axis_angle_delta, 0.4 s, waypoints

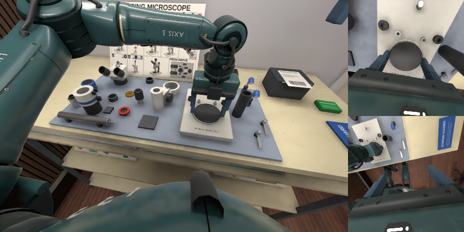R 355 -219 1155, 0 0 -100, 0 -100 0, 110. L 426 -38 895, 0 0 -100, -1 -100 0, 83. Base. Head 10 46. Camera 109 14 1184, 68 12 -72, 17 -99 0

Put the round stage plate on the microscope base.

right position: 0.0 0.0 0.0
left position: 0.2 0.1 -0.3; rotation: 0.00 -0.07 -1.00 0.5; gripper: 7.6
base: 0.0 0.0 0.0
head: -0.1 0.0
